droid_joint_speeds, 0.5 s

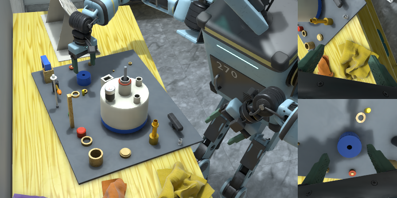R joints 133 90 -118 102 -91 82 -80, 389 -550 914, 0 1 -100, 100 3 0, 77. L joints 111 58 -78 143 89 -66 106, 343 112 1031, 16 -50 -85, -27 81 -53, 90. Torso joints 434. Base. Camera 1127 541 1911, -54 -52 -67, -73 68 6

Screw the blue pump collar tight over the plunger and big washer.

[-0.08, -0.02, -0.04, -0.04, -0.01, -0.12, -0.03, 0.30, 0.00, 0.00, 0.00, 0.00, 0.00, 0.00, 0.00, 0.18, 0.000, 0.000, 0.000, 0.000]
